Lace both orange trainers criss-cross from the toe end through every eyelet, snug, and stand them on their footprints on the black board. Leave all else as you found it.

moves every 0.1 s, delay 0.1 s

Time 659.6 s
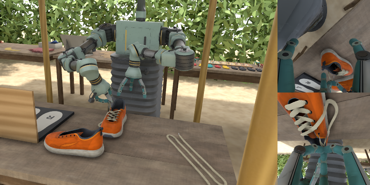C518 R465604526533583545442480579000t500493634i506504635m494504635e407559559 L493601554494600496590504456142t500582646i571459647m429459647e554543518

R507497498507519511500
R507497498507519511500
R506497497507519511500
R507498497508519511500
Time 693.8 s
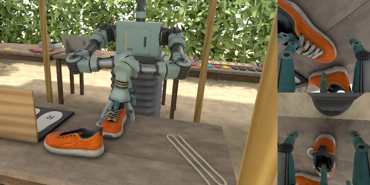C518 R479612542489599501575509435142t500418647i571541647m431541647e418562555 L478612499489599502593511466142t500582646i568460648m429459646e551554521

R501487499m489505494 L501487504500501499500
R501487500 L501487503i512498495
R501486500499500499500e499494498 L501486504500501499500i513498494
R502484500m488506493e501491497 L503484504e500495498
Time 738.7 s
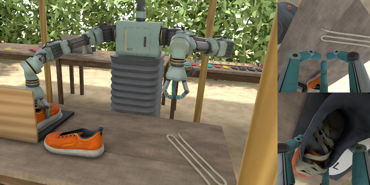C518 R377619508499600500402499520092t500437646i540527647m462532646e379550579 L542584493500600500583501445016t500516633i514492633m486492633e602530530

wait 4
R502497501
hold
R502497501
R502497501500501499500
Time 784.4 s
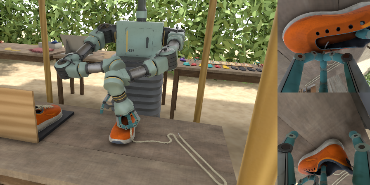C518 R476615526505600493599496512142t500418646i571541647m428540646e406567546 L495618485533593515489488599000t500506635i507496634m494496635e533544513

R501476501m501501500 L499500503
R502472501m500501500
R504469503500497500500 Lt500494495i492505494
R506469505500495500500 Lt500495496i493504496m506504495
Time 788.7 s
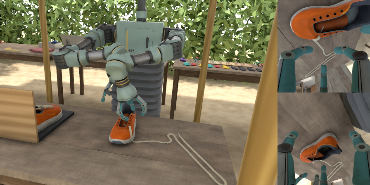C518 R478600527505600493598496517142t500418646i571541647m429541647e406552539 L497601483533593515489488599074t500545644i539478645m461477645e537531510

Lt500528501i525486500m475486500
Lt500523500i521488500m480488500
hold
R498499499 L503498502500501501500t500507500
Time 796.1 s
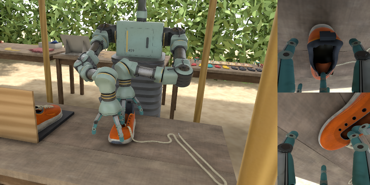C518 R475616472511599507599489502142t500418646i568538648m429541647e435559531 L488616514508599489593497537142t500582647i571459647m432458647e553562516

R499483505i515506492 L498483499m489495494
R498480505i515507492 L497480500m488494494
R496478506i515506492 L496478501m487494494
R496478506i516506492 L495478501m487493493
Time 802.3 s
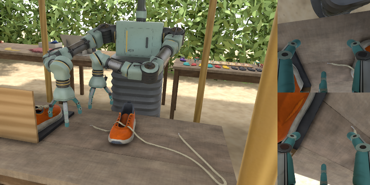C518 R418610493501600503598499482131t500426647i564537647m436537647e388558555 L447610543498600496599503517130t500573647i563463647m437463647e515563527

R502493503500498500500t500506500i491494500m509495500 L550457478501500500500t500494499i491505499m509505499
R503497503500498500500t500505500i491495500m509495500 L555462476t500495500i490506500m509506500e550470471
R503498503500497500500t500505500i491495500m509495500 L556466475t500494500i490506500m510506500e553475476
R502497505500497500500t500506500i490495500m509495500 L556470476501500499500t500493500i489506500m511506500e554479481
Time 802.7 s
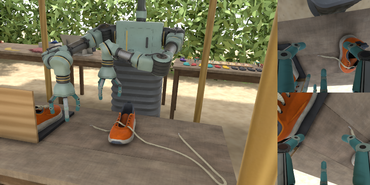C518 R419607494501600503599499484108t500435647i553530647m447531647e387556555 L463596535498600496599503517108t500565646i552470647m448470647e527551517

R501497506500496500500t500508500i490495500m509495500 L557475476t500492500i490506500m510506500e557481485
R501497506500496500500t500508500i490494500m509494500 L557480476t500492500i489506498m510506498e557486490
R502498506500496500500t500508500i490494496m509494498 L557486475501501499500t500492500i490506494m510506494e559491494
R503497506500496500500t500508500i490494492m510494493 L556490475t500491500i490506490m510506491e557499499
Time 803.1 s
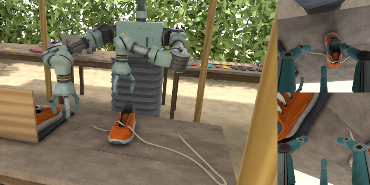C518 R419607495501600503599499488085t500445647i541524647m458524647e386556556 L481588526498600497599502517081t500555646i539477645m460477645e546544510

R503497506500495500500t500508500i489494488m511494489 L555496476t500491500i489506488m512507488
R503497507500495500500t500510497i490494489m511494488 L554500477t500488495i490506492m511506492
R502497507499494500500t500512492i491494493m510495492 L552504477t500488491i490506496m510505495
R502497508499494500500t500512489i491495497m509495496 L551507478t500488489i491505499m508505499e549513513
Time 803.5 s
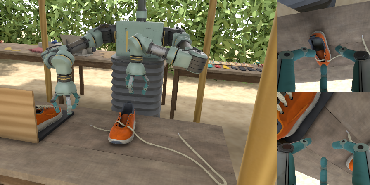C518 R420607497501600503600499494055t500456645i527516634m472516635e385556557 L499587517499600498599502516051t500541644i526485633m475485634e566544510

R503496508499494500500t500512489i490494499m509495499 L548511479501500499500t500488491i489506500m511507500e545518515
R503496508500494500500t500510493i490494500m511494499 L547514480t500491495i495503500m505503500e542522518
R503496508500493500500t500507497i496498500m504497500 L544517481t500493498i495503500m505503500
R503496508500493500500t500505499i496498500m504497500 L542518481t500495499i497502499m503502499
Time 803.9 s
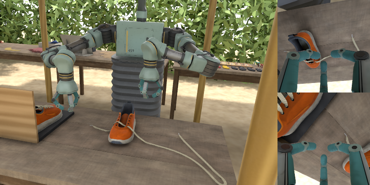C518 R420606500501600502600499501028t500471633i516509633m483510633e384556558 L515591510499600499599501516027t500527633i516491633m484491633e582548515

R503497509500493500500t500505500m503498500 L539519483t500496500
R503497509500493500500t500505500e500504502 L537520484500500500500t500492500
R503497510499492500500t500507500e500505503 L535521486t500494500
R503496510499492500500t500506500 L533522486t500494500
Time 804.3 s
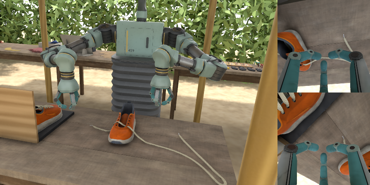C518 R421605502501600502600499509020t500478633i514508633m486508633e383556559 L528598503499600499599501516018t500520633i513492632m486493633e594555521

R503496510499492500500t500505500 L530521487500500499500t500499499i498501499m502501499
R502496510500492500500t500501499i498499499m502499499 L528521488t500498498i495503498m505502498
R503497510500491500500t500503498i495497497m505497497 L527521489t500499500i499500500m501500500e509520516
R503496511500491500500t500501499i499499499m501499499 L525520490500500500500t500497499i498501498m503501498e507521516
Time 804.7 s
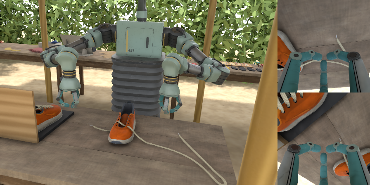C518 R422604505501600501598499519014t500483632i513507632m488507632e382556561 L538606498500600500599500516011t500516632i511494631m489494631e600561527

R504496511500491500500t500503499i497498498m503498498 L523520491t500499501i502499501m498499501
R503496511499491500500t500501502i503502502m497502502 L522518491500500500500
R503496511499491500500 L520517492
R503496512499491500500 L517516492
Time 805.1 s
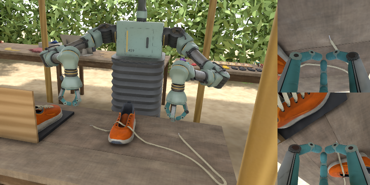C518 R423604508500600501596499529011t500485632i511506631m489506631e381556563 L546613494500600500599500515012t500515632i512493632m488493632e603567533

R503496512500490500500 L515515494i501499501
R503496512500490500500 L513514495
R504496512500490500500 L512511496
R504496512500490500500 L510510496
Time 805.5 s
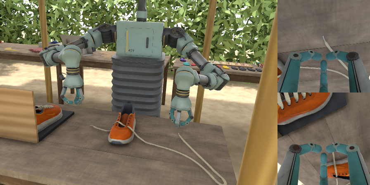C518 R424603512500600501592500540014t500485633i513508633m487507633e379556564 L551619492500600500599500515013t500515633i513492633m488493632e605571536

R504496513499489500500 L508507497
R503496512499490501500 L506505498
R502496509499493500500 L503502500
R501497505500496500500
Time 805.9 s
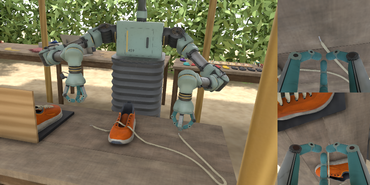C518 R426602516500600500586500551014t500485633i513508633m487507633e378556566 L554621491500600500599500515013t500515633i513492633m488493632e605573538

hold
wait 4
L499498501
hold
R500499501
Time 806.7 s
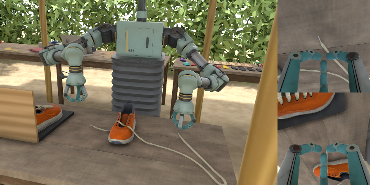C518 R426602516500600500585500553014t500485633i513508633m487507633e378556566 L554622491500600500599500515013t500515633i513492633m488493632e605573538

hold
L500499501
hold
L500502501
L502517503500496500500e494514506
L504532504501492500500e491523512
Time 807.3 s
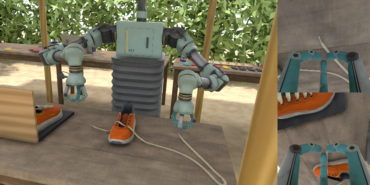C518 R426602516500600500585500553014t500485633i513508633m487507633e378556566 L554622491500600500599500515013t500515633i513492633m488493632e605573538

L504534505501492500500
L503523503500495500500
L501513502
L500508501
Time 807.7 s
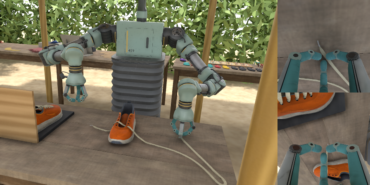C518 R426602516500600500585500553014t500485633i513508633m487507633e378556566 L555632492500600501597500523013t500515633i513492633m488493632e603579542

hold
hold
hold
L500499501
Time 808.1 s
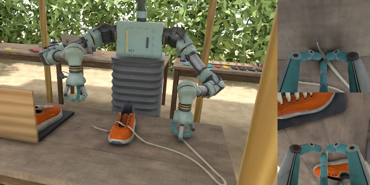C518 R426602516500600500585500553014t500485633i513508633m487507633e378556566 L555634492500600501597500523013t500515633i513492633m488493632e603581543

hold
Lt500496500i496502500m503502500
Lt500495500i496503500m504502500
Lt500495500i495503500m504502500
Lt500495500i495503500m504502500
Lt500495500i495503500m504503500
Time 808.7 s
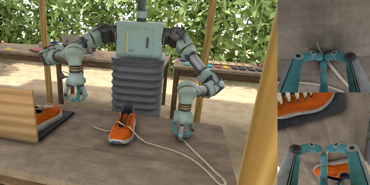C518 R426602516500600500585500553014t500485633i513508633m487507633e378556566 L555634492500600501597500523004t500510633i509495633m491495632e603581543

Lt500495500i495503500m504503500
L500499501t500495500i495503499m504503500
Lt500494499i494503498m505503499
Lt500499499i498501498m506504499
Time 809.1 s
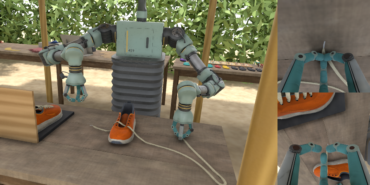C518 R426602517500600500585500553014t500485633i513508633m487507633e378556566 L555634492500600501597500523000t500507635i506496635m493496634e603581543

Lt500496496i494503495m505503496
Lt500493495i491505493m508505494
Lt500492495i490505493m508504494
Lm508505494
hold
L499499501500499500500
L494488501500492500500
L485476500500484500500
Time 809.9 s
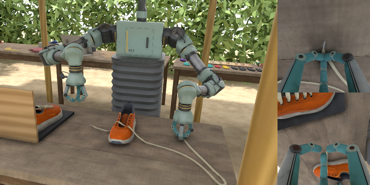C518 R426602516500600500585500553014t500485633i513508633m487507633e378556566 L555634491500600501597500523000t500507635i506497635m494496634e603581543

L471466498500478500500
L459464498500476500500
L449467497500475500500
L444470497500475499500e463482465
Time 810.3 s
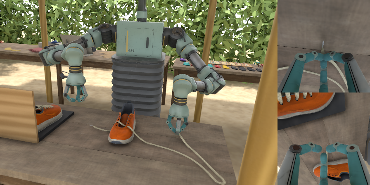C518 R426602516500600500585500553014t500485633i513508633m487507633e378556566 L547625491499600501590500543000t500507635i506496635m494496635e600576536

L441474496500475500500e457484466
L440477496500475500500e453484468
L440480496500475500500e451483471
L439480496500475500500e448482473
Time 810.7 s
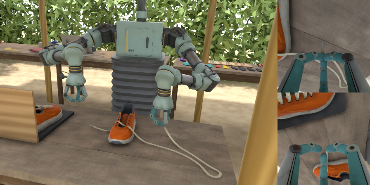C518 R426602516500600500585500553014t500485633i513508633m487507633e378556566 L527616490500600500574500567000t500507635i506496635m494496635e587570525

L439482496500475500500e445482476
L438483497500475500500e444483480
L438487498500475500500e443485485
L437490500499475500500e441488490
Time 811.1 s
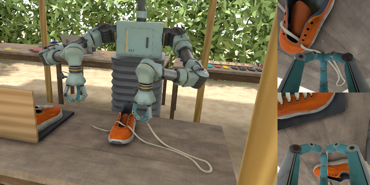C518 R426602516500600500585500553014t500485633i513508633m487507633e378556566 L506611489501600501551499586000t500507635i506496635m494496635e569563517

L437494501499475500500
L437497502499475501500
L439502502500475501500
L441508503500475501500
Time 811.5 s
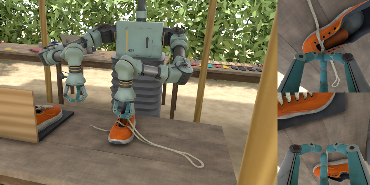C518 R425602516500600500585500553014t500485633i513508633m487507633e378556567 L484608489501600501524499597000t500507635i506496635m494496635e549559515

L444517503500476500500
L448526504499476500500
L456533504499476500500
L464537504499475501500
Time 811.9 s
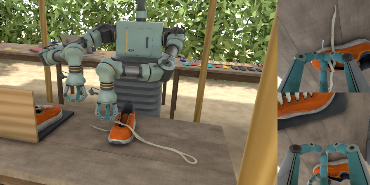C518 R425602516500600500585500553014t500485633i513508633m487507633e378556566 L465614490501600501495499600000t500507635i506496635m494496635e529557518

L474539503499475501500
L482537502499477501500i491505493
L491526502499484500500t500496496i495503494m505503495
Lt500503497i502499496m498499497
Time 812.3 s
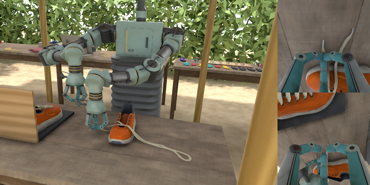C518 R425602516500600500585500553014t500485633i513508633m487507633e378556566 L453627491500600501467499594000t500507635i506496635m494496635e514560526

Lt500508498i506496497m494497498
L502499502t500509499i507496498m493496499
Lt500506500i505497500
Lt500502500m498499500
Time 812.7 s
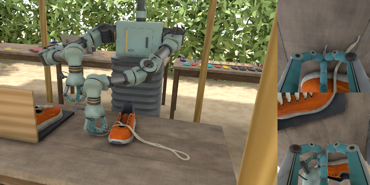C518 R425602516500600500585500553014t500485633i513508633m487507633e378556566 L452630491500600501460500592009t500513633i511494632m489494632e511561528

hold
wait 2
L502495502
L502480502
L502464502
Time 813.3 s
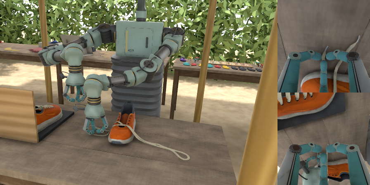C518 R425602516500600500585500553014t500485633i513508633m487507633e378556566 L452630491500600500460500592014t500516633i513492632m487493632e512561528

L501450501
L502446501
L501445502
L502448502
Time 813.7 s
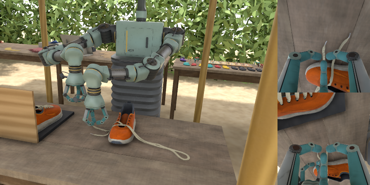C518 R426602516500600500585500553014t500485633i513508633m487507633e378556566 L452617491500600500460500592014t500516633i513492632m487493632e515557524

L502463501
hold
hold
hold
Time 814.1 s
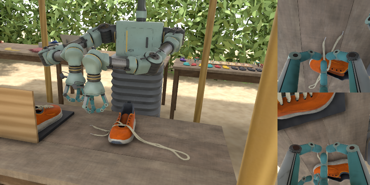C518 R425602516500600500585500553014t500485633i513508633m487507633e378556566 L452604491500600500460500592014t500516633i513492632m487493632e516550521

L501498502
Lt500504500i504498500m496498500
Lt500513501i511494500m489494500
Lt500517502i518490505m482490505
Lt500517509i518489513m482489513
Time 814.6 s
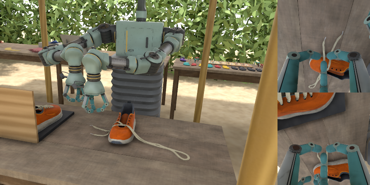C518 R425602516500600500585500553014t500485633i513508633m487507633e378556566 L452604491500600500460500592023t500521633i517490632m483491632e516550521

Lt500524513i522487513m478487513
Lt500525510i523487508m477486508
Lt500528504i525486503m475486503
Lt500528501i524486501m475486501
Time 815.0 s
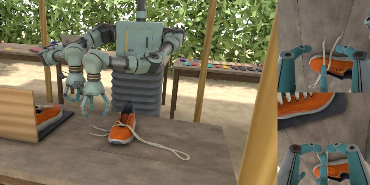C518 R425602516500600500585500553014t500485633i513508633m487507633e378556566 L452604491500600500460500592082t500549646i543475646m457475646e516550521

Lt500523500i520488500m479488500
Li512493499m488493499
Lt500506499
Lt500504500
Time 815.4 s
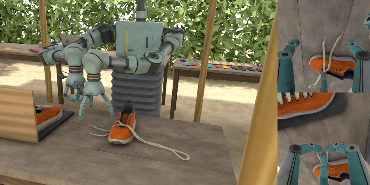C518 R425602516500600500585500553014t500485633i513508633m487507633e378556566 L452604491500600500460500592142t500580647i570460647m430460647e516550521

Lt500502500
hold
R502502497500497500500 L508498502499508501500
R503508491500492500500 L518498503499524502500
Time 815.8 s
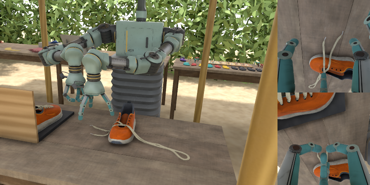C518 R425602516500600500585500553014t500485633i513508633m487507633e378556566 L452604491500600500460500592142t500583647i570459647m429459647e516550521

R506514485500487500500 L529498504499539502500
R510516482500485501500e520523489 L534498505499547502500
R513516481500484501500 L536498506498550502500
R515515482499484501500 L535498506497550502500e537519496
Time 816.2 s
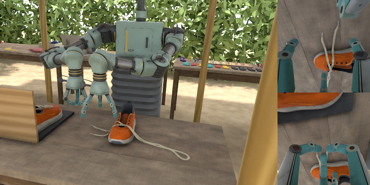C518 R427606512500600500578499562014t500485633i513508633m487507633e382560564 L459603491498600499495501600142t500582647i570459647m429459647e526554518

R517514483499483500500 L535498506497550502500e535520499
R519513484499483500500 L535498505496550501500e533519501
R520512485500484500500 L535498506496550501500e533518502
R522511486500484500500 L535498505496550501500e532517503
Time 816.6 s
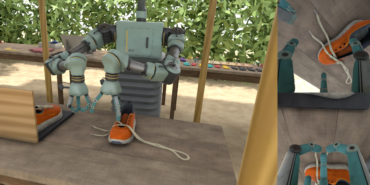C518 R432611506500600500564500576014t500485633i513508633m487507633e389567560 L471603493495600498551505586142t500582647i570459647m429459647e539560517

R523511486500484500500 L535498505496550501500e531518505
R524510487499483500500 L534498505495550501500
R523509487499484500500 L534498505495550501500
R524508488499484500500 L534499505494550500500
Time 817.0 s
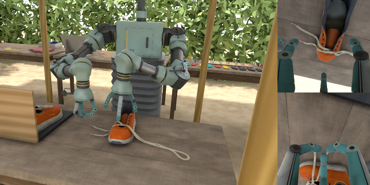C518 R439616500500600500549500587014t500485633i513508633m487507633e397571555 L482603494491600497590509543142t500582647i570459647m429459647e550566518

R524508488500484500500 L535499506494550500500e533510506
R525508488500483500500 L535498506493550500500e532511508
R525508488500484500500 L535498505493550500500e534508508
R526507489499484500500 L534498505492550500500e532508509
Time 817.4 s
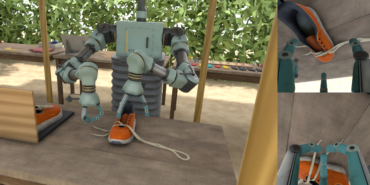C518 R447619496500600500531499595014t500485633i513508633m487507633e406575551 L494603495488599495598511485142t500582647i570459647m429459647e562570520

R521506491499487500500 L528498504493541499500e526506508
R513503495499491500500 L517499504496525500500
L507498502
hold
